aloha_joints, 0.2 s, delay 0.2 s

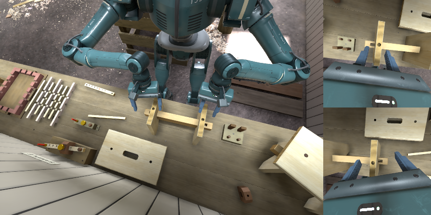R joints 76 33 -76 120 -122 92 69, 450 -72 236, 43 10 -90, 22 -98 0, 97. L joints 55 47 -50 131 -123 102 58, 423 177 241, 41 -6 -91, -14 -99 0, 46. Torso joints 435. Base. Camera 637 88 826, -31 -16 -94, -22 97 -9
[0.953, 0.824, -0.871, 2.281, -2.149, 1.784, 1.010, 0.41, 1.323, 0.581, -1.327, 2.092, -2.130, 1.607, 1.200, 0.88, 0.435, 0.000, 0.000, 0.000]

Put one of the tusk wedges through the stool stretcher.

[0.883, 1.005, -0.787, 2.269, -2.002, 1.586, 0.640, 0.32, 1.333, 0.690, -1.283, 1.967, -1.982, 1.417, 0.705, 0.88, 0.435, 0.000, 0.000, 0.000]
